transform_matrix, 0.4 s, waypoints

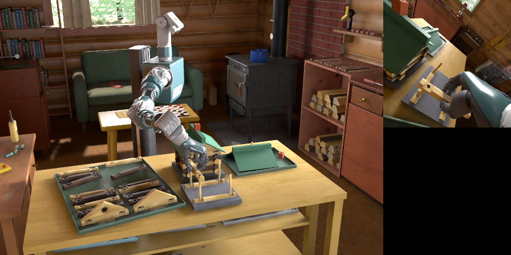R 432 -660 130, -1 0 -100, 81 59 -1, 17, tips 15 30 124, 24 62 125, 6 62 125, -10 43 56, -22 42 51. Base. Camera 910 -2020 810, -32 89 -34, 94 33 -2
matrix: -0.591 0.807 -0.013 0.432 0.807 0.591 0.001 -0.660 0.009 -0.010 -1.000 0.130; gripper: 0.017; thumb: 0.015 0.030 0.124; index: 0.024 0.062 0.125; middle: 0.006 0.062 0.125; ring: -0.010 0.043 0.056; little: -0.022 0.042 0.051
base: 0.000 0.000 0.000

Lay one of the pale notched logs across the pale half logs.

matrix: -0.586 0.810 -0.015 0.432 0.810 0.586 -0.003 -0.660 0.007 -0.014 -1.000 0.123; gripper: 0.002; thumb: 0.017 0.047 0.119; index: 0.023 0.054 0.122; middle: 0.006 0.055 0.123; ring: -0.010 0.043 0.055
